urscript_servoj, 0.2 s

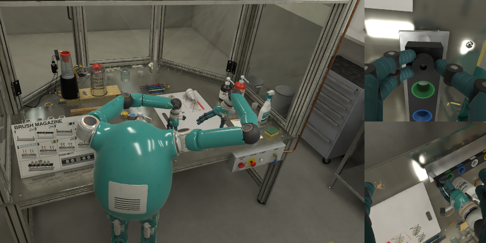R joints 74 132 -58 121 143 -83 -90, 244 -380 343, 4 41 -91, -20 90 39, 126, tips 0 -75 146, 12 74 147, -12 74 147. L joints 100 2 -78 65 -89 85 -71, 392 -176 126, 0 0 -100, -89 -46 0, 23, tips 0 20 144, 12 -20 146, -12 -20 146. Torso joints 487. Base. Camera -1133 -165 1334, 81 -3 -58, 4 -99 11
servoj([1.2915, 2.2979, -1.0190, 2.1143, 2.5000, -1.4520, -1.5656]) # right
rq_move(0) # right
set_thumb([0.000, -0.075, 0.146]) # right
set_index([0.012, 0.074, 0.147]) # right
set_middle([-0.012, 0.074, 0.147]) # right
servoj([1.7443, 0.0420, -1.3637, 1.1366, -1.5564, 1.4752, -1.2334]) # left
rq_move(208) # left
set_thumb([0.000, 0.020, 0.144]) # left
set_index([0.012, -0.020, 0.146]) # left
set_middle([-0.012, -0.020, 0.146]) # left
set_torso([0.487])
set_base([0.000, 0.000, 0.0000])

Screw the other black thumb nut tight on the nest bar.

servoj([1.7479, 0.0398, -1.3666, 1.1298, -1.5512, 1.4708, -0.7571]) # left
rq_move(205) # left
set_thumb([0.000, 0.021, 0.144]) # left
set_index([0.012, -0.021, 0.146]) # left
set_middle([-0.012, -0.021, 0.146]) # left
set_base([0.000, 0.000, 0.0001])
